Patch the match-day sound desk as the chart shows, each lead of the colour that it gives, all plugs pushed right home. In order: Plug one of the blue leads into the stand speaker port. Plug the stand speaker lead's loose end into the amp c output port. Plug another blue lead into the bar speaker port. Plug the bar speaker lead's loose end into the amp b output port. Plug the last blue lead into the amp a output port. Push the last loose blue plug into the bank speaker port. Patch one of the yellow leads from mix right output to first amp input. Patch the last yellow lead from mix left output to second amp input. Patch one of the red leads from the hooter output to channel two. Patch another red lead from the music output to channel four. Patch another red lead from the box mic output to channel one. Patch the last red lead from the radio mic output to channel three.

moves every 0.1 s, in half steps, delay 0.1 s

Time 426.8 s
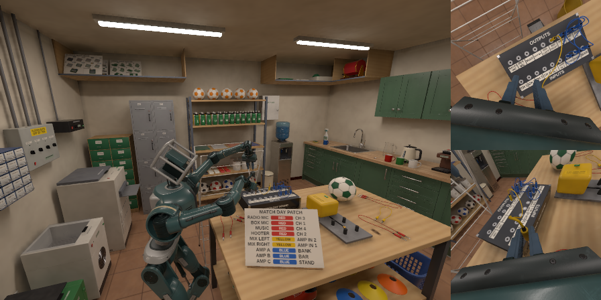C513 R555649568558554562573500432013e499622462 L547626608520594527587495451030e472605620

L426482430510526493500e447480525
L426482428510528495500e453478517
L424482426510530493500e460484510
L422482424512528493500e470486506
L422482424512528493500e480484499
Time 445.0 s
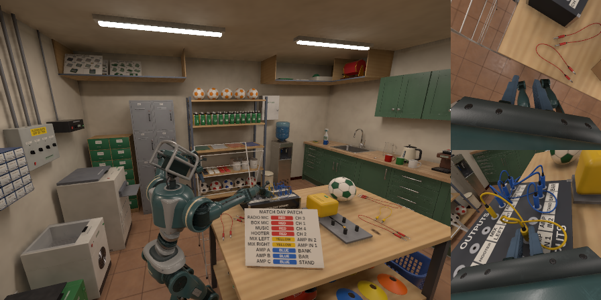C513 R595687614567550555564499423013e528638518 L455639582526595514549500413030e377597613

hold
hold
R503512497
R500502497499502499514
R500500497
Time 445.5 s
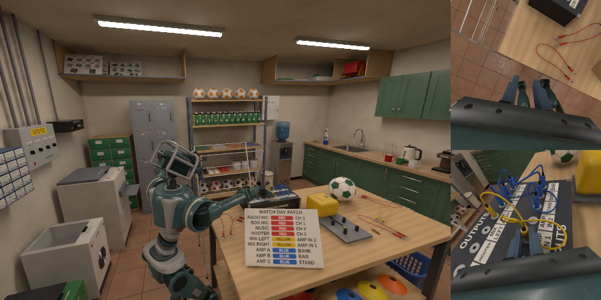C513 R595687613567551555564499423015e529637517 L456639583526595514549500413030e377597613

R501498499
hold
R499498501
R497486500
R496470496
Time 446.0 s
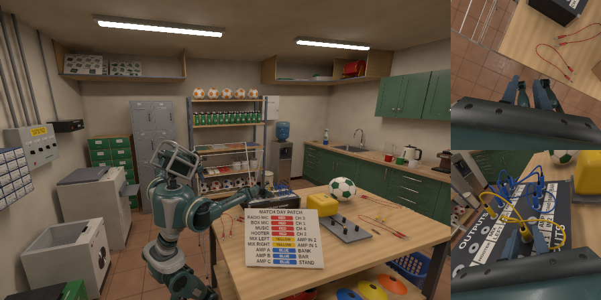C513 R594686613568550554563498423027e529636517 L456639582526595514549500413030e377597613

R490446493
R488426490
R485414487
R482412484499498501503
R472406477494496506500
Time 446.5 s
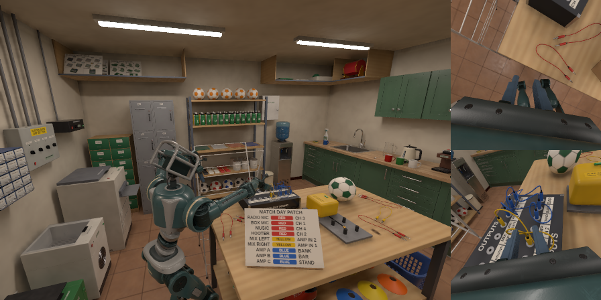C513 R591666610568550554563498423030e532622509 L456639582526595514549500413030e377597613

R465404469490496510500
R460408461488494511500
R453416451488494514500
R442444436487494515500
R430470426484492515500
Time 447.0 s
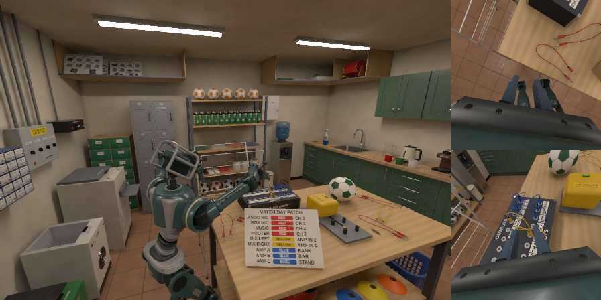C513 R579643597559562552567497426030e533606494 L456639582526595514549500413030e377597613

R426488422484492515500
R423496419485494514500
R419500414485494514500
R418498410487494515500
R416498409485492517500
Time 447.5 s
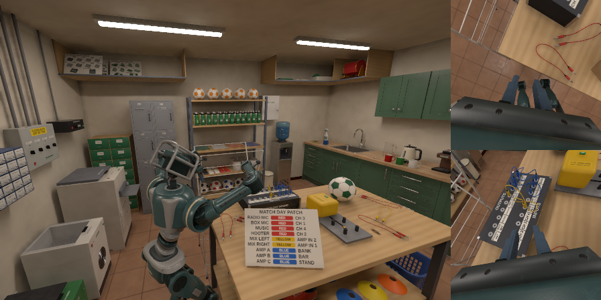C513 R557640574547575546572497431030e535600473 L456639582526595514549500413030e377597613

R415500407484492515500e495490431
R415500410484492515500e492492436
R415500410485494517500e493498438
R419498411485494517500e493504440
R423498416487492515500e492506447
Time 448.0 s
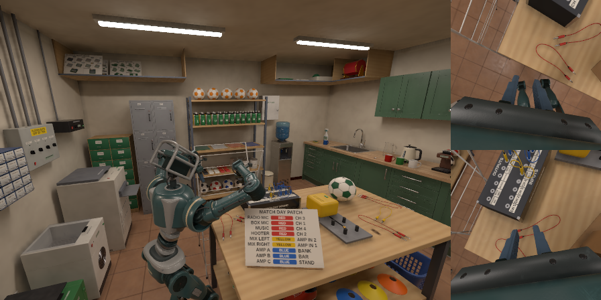C513 R534639549533586539577499436030e533599455 L456639582526595514549500413030e377597613

R442498436488494511500
R461500459491498508500
R482502481
R494502494
hold
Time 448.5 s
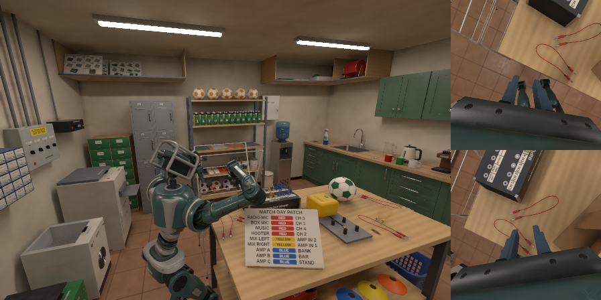C513 R525639539527590534579500439030e532600449 L456639582526595514549500413030e377597613

hold
hold
B499498495
B497494487
B495489478
B493485469
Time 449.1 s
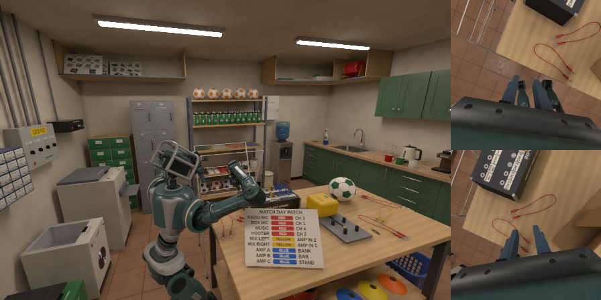C513 R527639533528590533576500436030e531600442 L460639579527595513545500411030e382597612

B491482460
B489478452
B487475446
B485472440
B484470434
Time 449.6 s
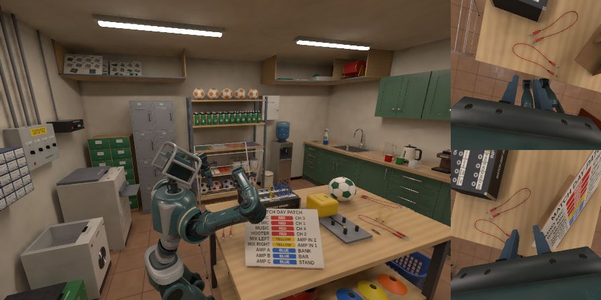C513 R536639498534590527563500422030e523600408 L478639555529596508528500404030e408597603

B483468429
B482467425
B481466422
B481465421
B480464421
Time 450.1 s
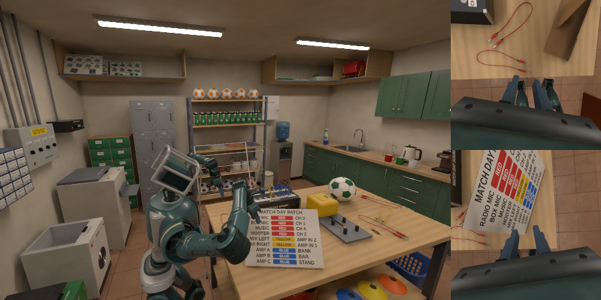C513 R536639443540590516538500407030e497600361 L497639515530596499499500400030e444597580

B481464422
B481465423
B482467425
B483468429
B484470434
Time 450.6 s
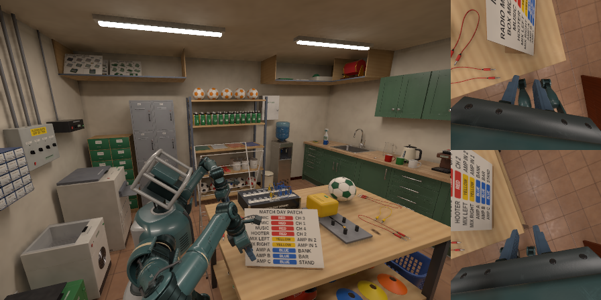C513 R519639390543590504509500400030e458600323 L503639470528596491470500405030e471597548

B486473440
B487476447
B489479454
B491482462
B494486470
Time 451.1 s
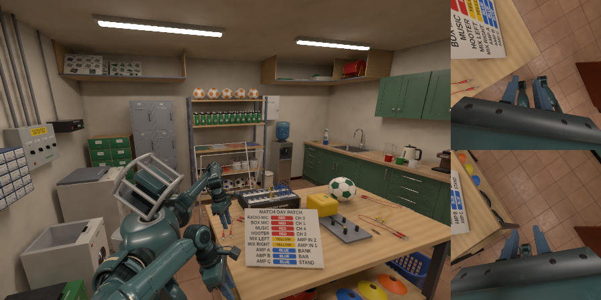C513 R500639359543590496490500401030e427600304 L500639440526595486452500412030e484597523

B496491479
B498495488
hold
B502498501
B504495504
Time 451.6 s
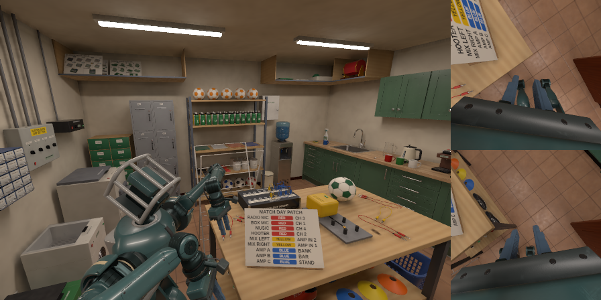C513 R496639353543590494486500401030e421600301 L499639434525595485448500414030e486597517

B507491505
B510489506
B512486507
R502500500500498500500 B515483509
B517481511
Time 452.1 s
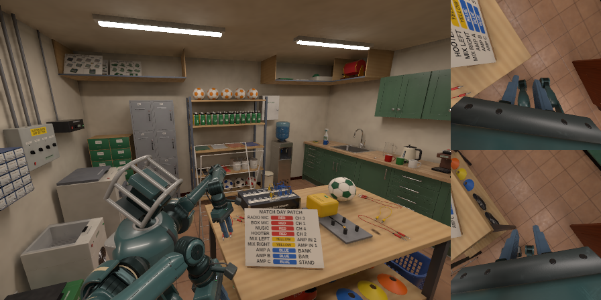C513 R502638347543590495489500401030e428600294 L503639429526595485451500413030e488597512

B519479512
B521476513
B524474515
B526472516
B528470517
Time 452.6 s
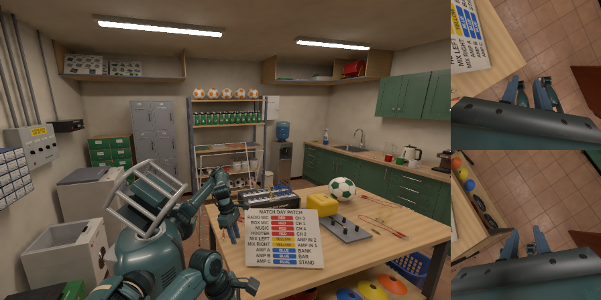C513 R515638336544590498494500400030e444600279 L511639418527595487455500410030e492597500

B529469518
B530467519
B531466519
R500500500 B533465520
B534464521
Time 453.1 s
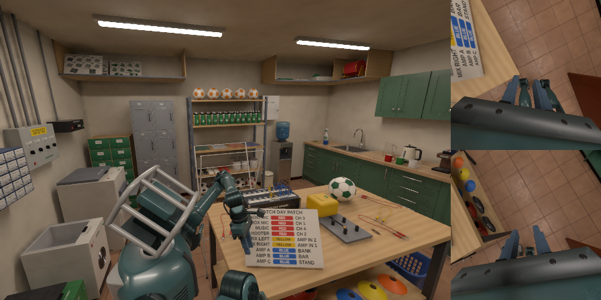C513 R534638322544590501502500400030e468600260 L524639404528595489462500407030e499597484

B534463522
B535462522
B535461522
B535462521
B535462521
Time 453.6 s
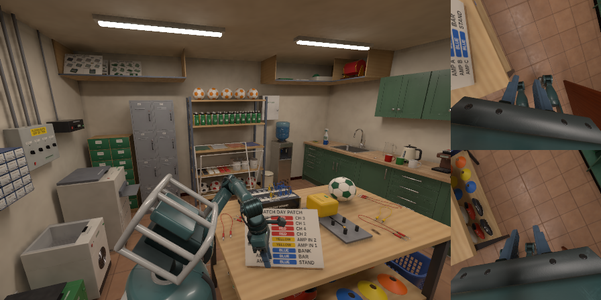C513 R556639308543590504510500401030e496600241 L540639389528595491470500405030e508597467

B535463522
B534463522
B534463521
B533464520
B532466519
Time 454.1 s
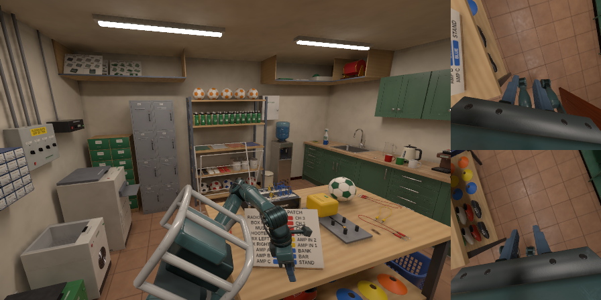C513 R580639297543590508518500402030e525600225 L557639375529595493478500402030e518597451

B530467519
B529469518
B527471517
B525473516
B523474515
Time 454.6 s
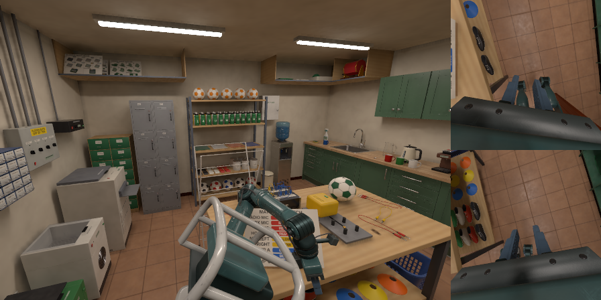C513 R599639289542590511525500403030e549600213 L571639366529595495485500401030e528597438

B521476513
B519479511
B517482510
B514484509
B512487508
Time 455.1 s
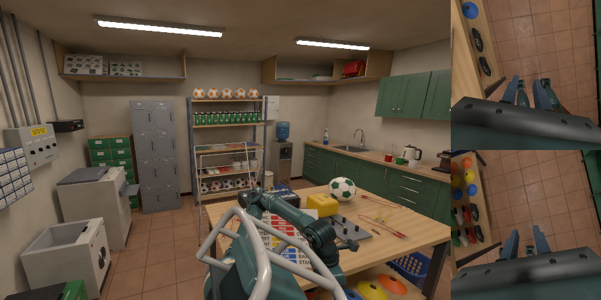C513 R613639284542590513529500404030e566600206 L581639360529595497489500401030e535597430

B509490506
B507492504
B504495503
hold
B504500500
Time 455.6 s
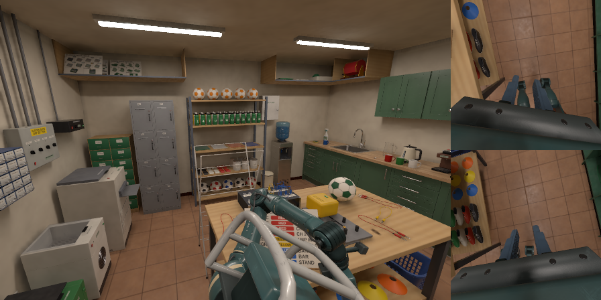C513 R617639283541590513531500405030e572600204 L584639358529596497491500400030e537597428

B510500500
B518499501
B525499502
B532499503
B538498503
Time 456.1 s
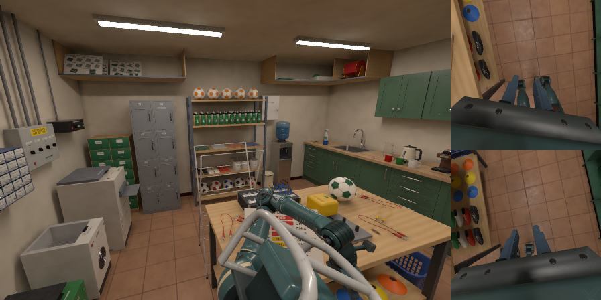C513 R627638286542590514531500405030e583600207 L595639360530595497491500400030e547597430

B544498503
B549498504
B554498504
B558498504
B562498505
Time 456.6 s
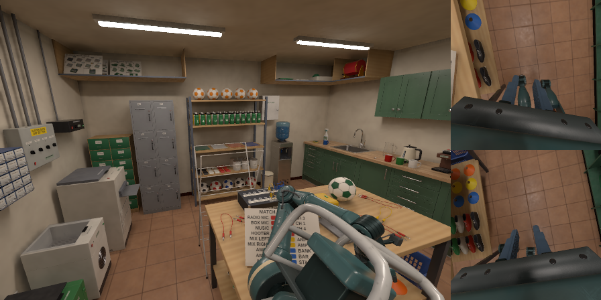C513 R656638292541590514533500405030e612600213 L622639367530595498492500400030e573597435

B565498505
B567497505
B569497505
B570498505
B570498505
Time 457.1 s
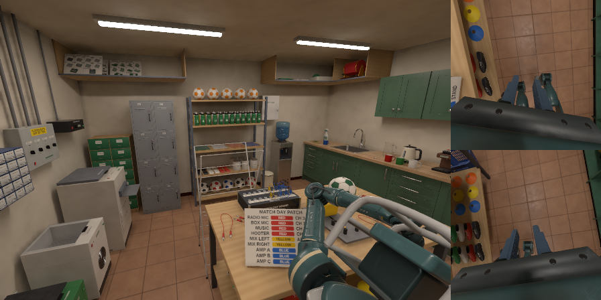C513 R694639302541590515534500406030e651600221 L658639375530595498494500400030e608597443

B569498506
B568497506
B566497505
B564498504
B560498504
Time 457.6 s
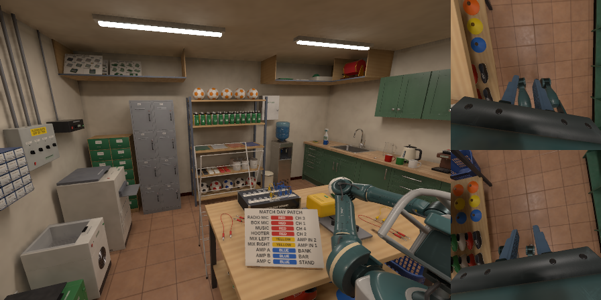C513 R731639312541590516536500407030e690600231 L694639385530596499496500400030e642597452

B556498504
B551498504
B546498504
B541498503
B535499503
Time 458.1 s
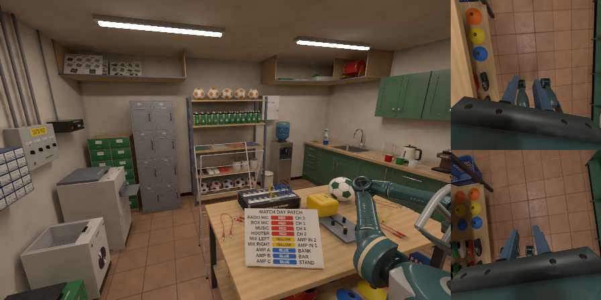C513 R758639320540590516538500407030e718600238 L720639392530596499498500400030e667597458

B527499502
B520499502
B513500501
B507500500
B505498506
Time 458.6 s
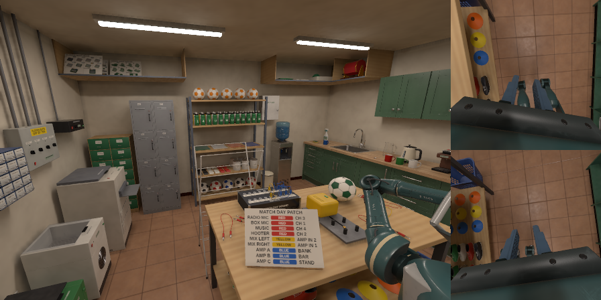C513 R768639323540590517538500408030e729600241 L730639395530596499498500400030e677597461

B511493519
B520487535
B530483549
B537480559
B541478566
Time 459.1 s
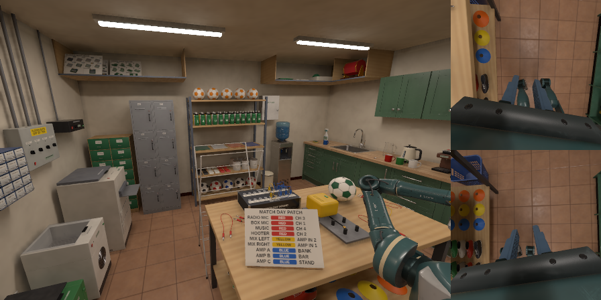C513 R783638337538590522551500414030e757600250 L735639402530595504513500401030e673597460

B540477567
B538478564
B533481556
B526486544
B517491529
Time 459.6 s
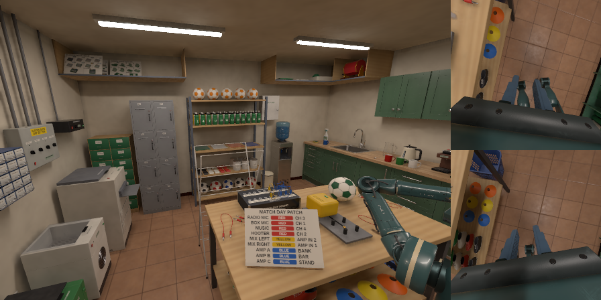C513 R804639362531590530569500428030e797600271 L742639415528596510535500406030e668597457

B507496512
hold
hold
hold
hold
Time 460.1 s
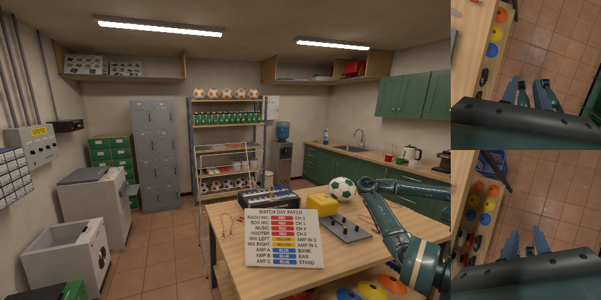C513 R804638364531590531571500429030e800600274 L741639416528595511537500407030e668597457

hold
hold
hold
B502499504
B506496511
B512493519
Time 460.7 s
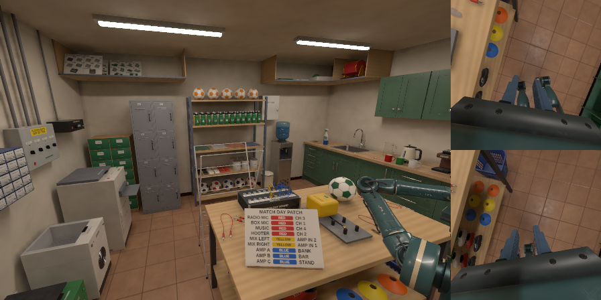C513 R805638365531590531571500430030e802600275 L741639417528595511538500407030e667597456

B518490528
B523488536
B527486543
B531484551
B535482557
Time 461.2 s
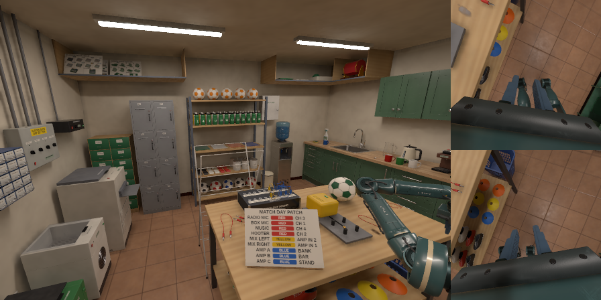C513 R814638383526590535580500440030e825600296 L744639425526595515550500413030e665597455

B539480563
B542478568
B544477572
B547476576
B549476578
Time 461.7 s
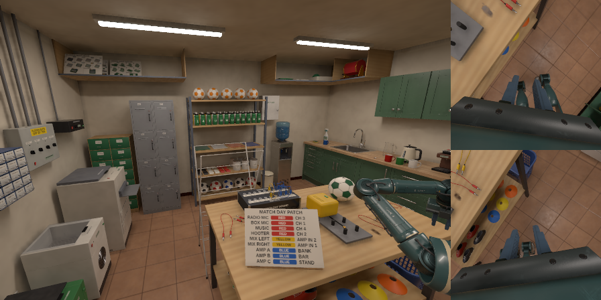C513 R823638419516590540593500462030e857600339 L745639442521595521570500429030e661597450

B550476580
B550475581
B550475580
B550475579
B548476578
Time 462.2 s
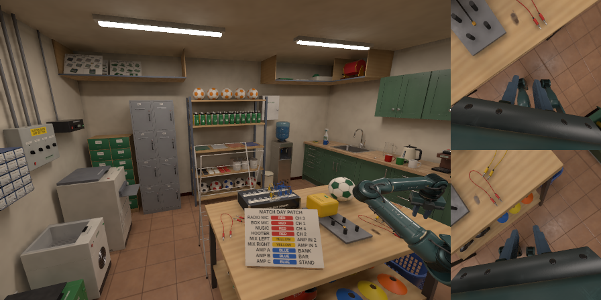C513 R822639464503590543600500492030e879600398 L740639462514595526589500453030e658597444

B547477576
B545478572
B542479567
B538480562
B534482556
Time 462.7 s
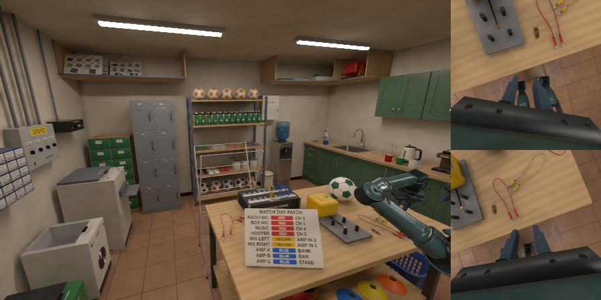C513 R809639503491590543598500520030e882600453 L731639479506595529598500480030e656597438

B530484549
B525486542
B521488535
B516491527
B511494518
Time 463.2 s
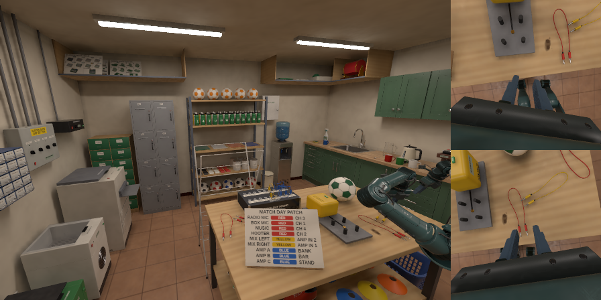C513 R796639523484590541593500536030e877600484 L723639487501595530600500496030e657597435

B506497509
hold
hold
R504510507494506507503
R507524519483514514500
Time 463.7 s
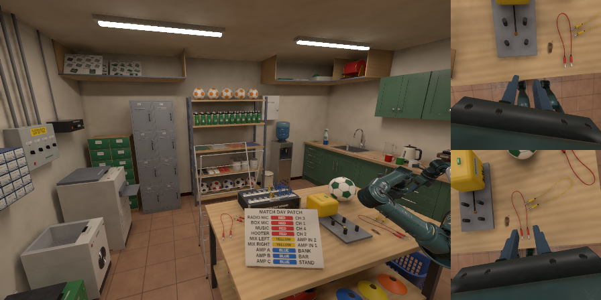C513 R794639526483590540592501538030e877601488 L722639488501595530600500499030e657597435

R512542535472526523500
R518556545462536530500
R519560549457540531500
R518562551453540530500
R520562552451540525500
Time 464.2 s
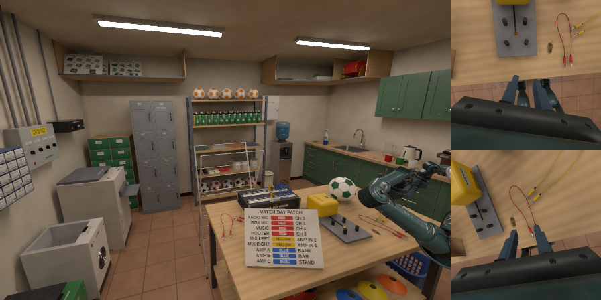C513 R798652537469594517595531504033e881613491 L722639488501595530600500499030e657597435

R522562552448542522500e491528522
R520562552446540519500e481522528
R520560552445540515500
R522560552443538510500
R522560552441536508500
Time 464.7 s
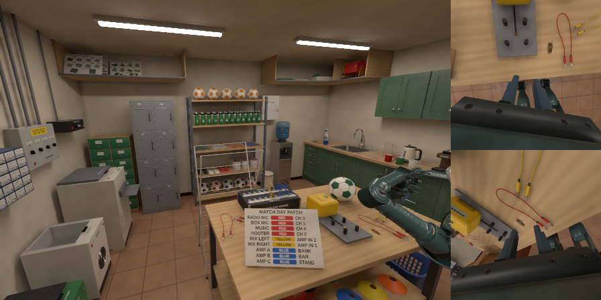C513 R804670551453587484579534450033e874621501 L722639488501595530600500499030e657597435

R520558552444532504500
R517554547450528500500
R510556543463520499500
R503558539475514499500
R500556535484510497500
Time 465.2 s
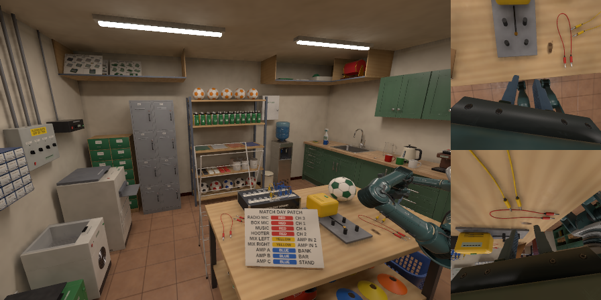C513 R808686564444573460562505422033e854634514 L722639488500595530600500499030e657597435

R498548529492506498500
R496538520498502499500
R499520510
hold
hold
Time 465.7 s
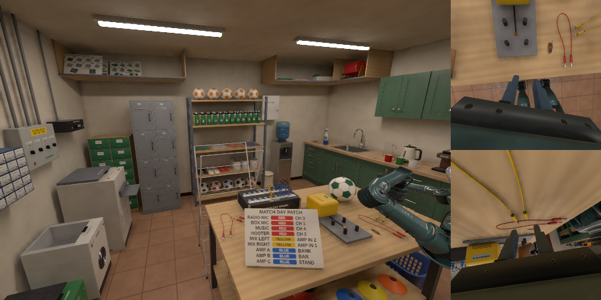C513 R808696569443570458559500419033e841644518 L722639488501595530600500499030e657597435

hold
hold
hold
R499498502
hold
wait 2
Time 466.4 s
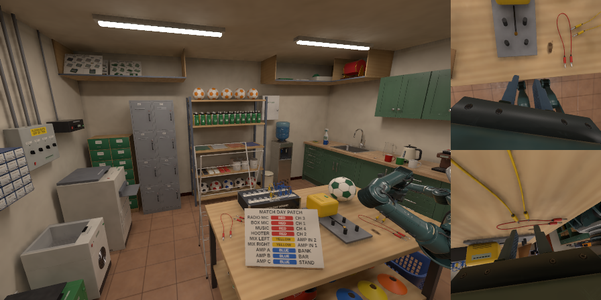C513 R807695569443571458559500419033e840644518 L722639488501595530600500499030e657597435

R490512493
R476522482
R466530475500498500500
R461536471e522494496
R457540468500498500500e516494496
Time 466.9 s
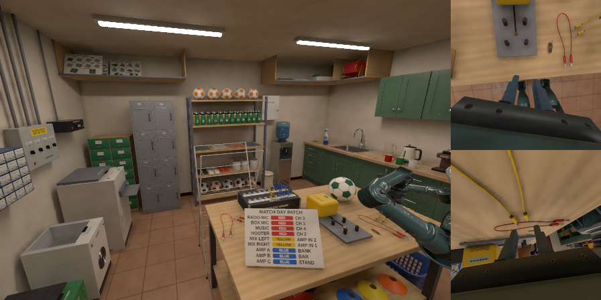C513 R802701565443571458560500420033e847642517 L722639488501595530600500499030e657597435

R459540469
R466536473
R475534480
R486530490
R495526496
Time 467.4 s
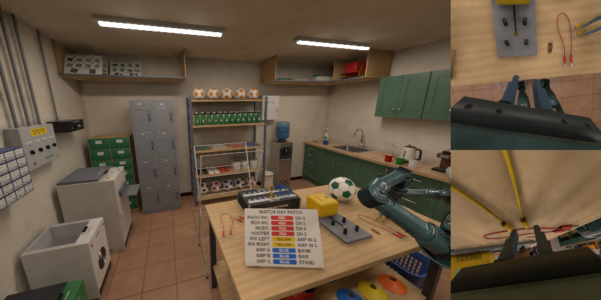C513 R793711558444571457560500420033e849644516 L722639488501595530600500499030e657597435

R498518499
R498514499
hold
hold
hold
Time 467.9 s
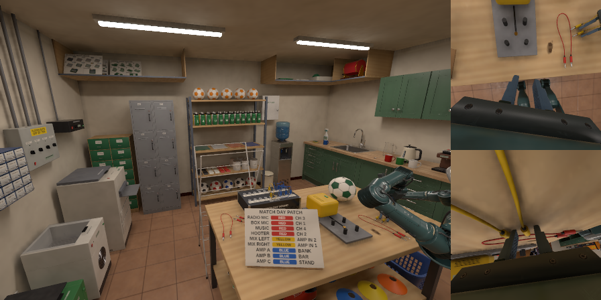C513 R792714558444571457561500420033e848646516 L722639488501595530600500499030e657597435

R500506500500498500467
hold
hold
hold
hold
hold
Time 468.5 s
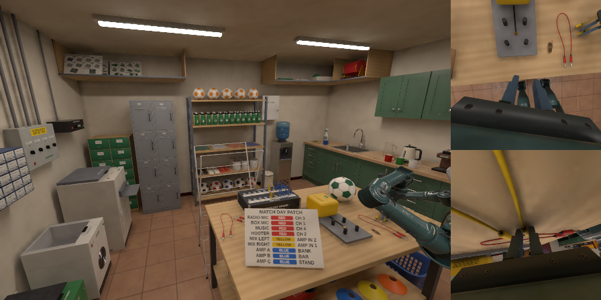C513 R793714557444570456561500421013e847646516 L722639488501595530600500499030e657597435

hold
hold
R498500501
R498490499
R501474496
R502460492
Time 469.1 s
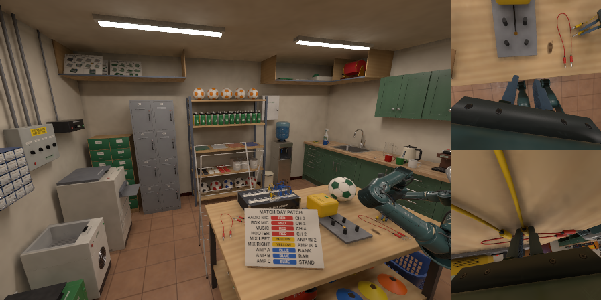C513 R792713557444571457561500421013e849644516 L722639488501595530600500499030e657597435

R503448490504498499500
R504436493511496499500
R506422493521490500500
R507412496532486499500e542432477 L502502501500500500520
R508402500543480496500 L512506508502504499500
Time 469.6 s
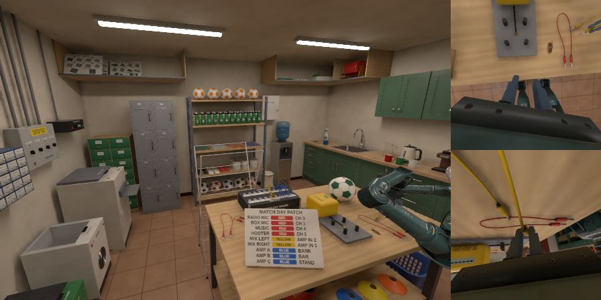C513 R793695556446576463565510425013e860630512 L722639488501595530600500499030e657597435

R509394505552474493500 L527514521507508498500
R510390507557470490500 L554526541512512495500
R510390507555468489500e523436465 L577536556517518493500
R510392507552468486500 L585542563519522493500
R510396507549468481500 L585540563519520493500e546502564
